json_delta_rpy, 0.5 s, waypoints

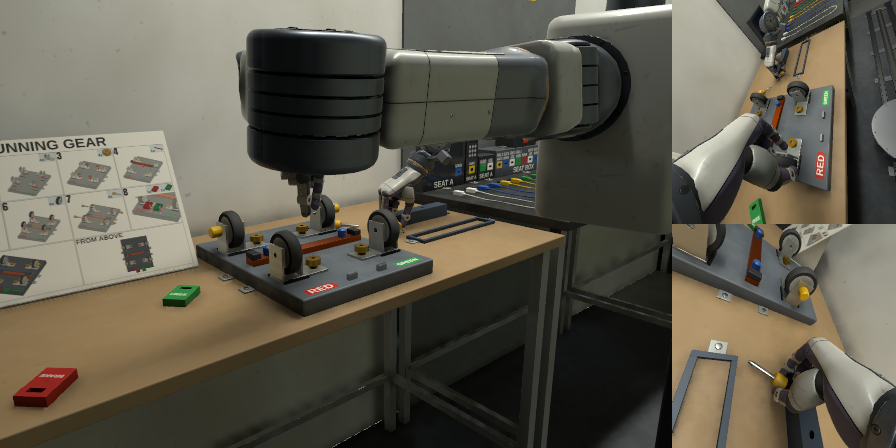R 574 -169 838, 0 0 -100, 58 82 0, 7, tips 15 31 124, 16 62 125, 7 43 71, -10 40 63, -21 40 57. L 401 285 990, -1 1 -100, -47 88 1, 16, tips 15 -25 125, 15 -68 126, 6 -43 74, -10 -40 66, -21 -39 59. Base. Camera -167 830 1164, 66 -70 -25, -73 -68 -2

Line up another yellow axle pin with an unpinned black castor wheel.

{"right": {"position": {"x": -34.8, "y": 30.7, "z": 49.4}, "rotation": {"roll": 0.2, "pitch": 0.6, "yaw": -14.4}, "grip": 0.00, "thumb": {"thumb_x": 1.0, "thumb_y": 17.6, "thumb_z": -5.8}, "index": {"index_x": 2.7, "index_y": -16.3, "index_z": -5.5}, "middle": {"middle_x": 0.1, "middle_y": 0.1, "middle_z": -5.0}, "ring": {"ring_x": 0.0, "ring_y": 0.0, "ring_z": -4.9}, "little": {"little_x": 0.4, "little_y": 0.2, "little_z": -2.8}}, "left": {"position": {"x": -0.2, "y": 0.1, "z": 0.1}, "thumb": {"thumb_x": -0.1, "thumb_y": 0.7, "thumb_z": 0.0}, "index": {"index_x": -0.2, "index_y": 0.4, "index_z": 0.0}, "middle": {"middle_x": -0.1, "middle_y": -0.1, "middle_z": 0.2}, "ring": {"ring_x": -0.1, "ring_y": 0.1, "ring_z": 0.0}, "little": {"little_x": 0.2, "little_y": -0.3, "little_z": -0.4}}, "base": {"forward": 0.0, "left": -0.2, "turn_left": 0.0}}
